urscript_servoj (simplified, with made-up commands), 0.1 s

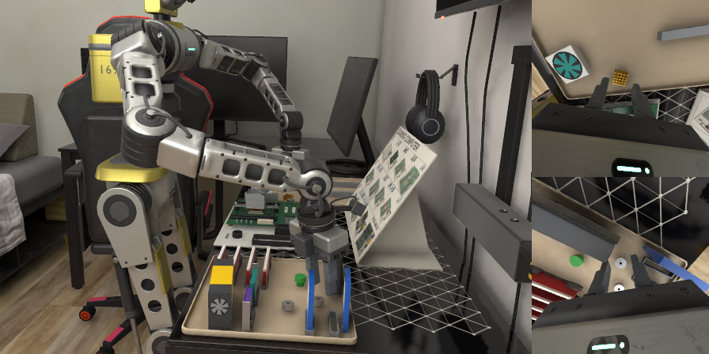R joints 27 57 -38 78 68 -70 -32, 447 -418 810, 13 11 -98, 63 -78 0, 36. L joints 75 55 -113 107 -110 59 -52, 367 253 813, -1 -1 -100, 93 -36 0, 40. Torso joints 476. Base. Camera 392 -1267 1228, -6 97 -25, 100 7 2
right: servoj([0.4630, 1.0012, -0.6622, 1.3632, 1.1887, -1.2132, -0.5546])
right: rq_move(171)
left: servoj([1.3037, 0.9602, -1.9703, 1.8619, -1.9279, 1.0355, -0.9138])
left: rq_move(162)
set_torso([0.476])
set_base([0.000, 0.000, 0.0000])

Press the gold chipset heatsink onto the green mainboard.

left: servoj([1.3036, 0.9610, -1.9707, 1.8653, -1.9322, 1.0369, -0.9141])
set_base([0.000, 0.000, 0.0004])
